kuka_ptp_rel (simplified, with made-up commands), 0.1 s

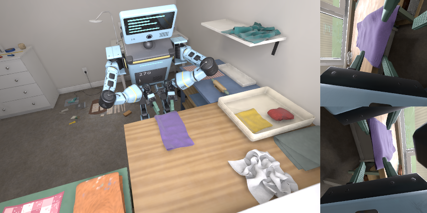R joints 107 20 -117 135 -8 -104 23, 434 -38 755, 90 19 -40, 41 0 91, 51. L joints 126 19 -128 134 2 -95 37, 477 56 770, 90 -20 -40, -41 1 -91, 51. Torso joints 282. Base. Camera 1282 -173 1488, -77 14 -63, 25 97 -8

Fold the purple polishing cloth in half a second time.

L: PTP_REL {A1 0.27, A2 0.15, A3 0.40, A4 0.57, A5 0.41, A6 -0.31, A7 -0.25}
